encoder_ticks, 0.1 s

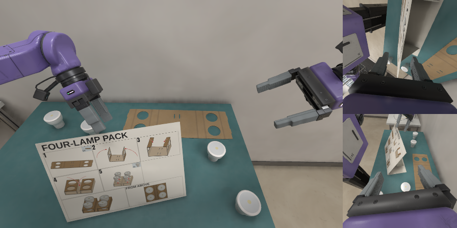R joints 143 85 61 112 125 94 -99, 402 -234 386, 1 85 -53, 97 11 20, 94. L joints 143 53 46 102 116 110 102, 410 202 302, -36 -40 -84, 89 11 -44, 60. Torso joints 785. Base. Camera 130 1 641, 68 1 -73, 2 -100 0
3677,3017,2740,3323,3466,3113,925,94,3678,2650,2574,3213,3367,3296,3214,60,785,0,0,2048

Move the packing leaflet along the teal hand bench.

3678,3018,2741,3325,3466,3112,927,94,3674,2643,2567,3215,3376,3294,3260,60,785,0,0,2048
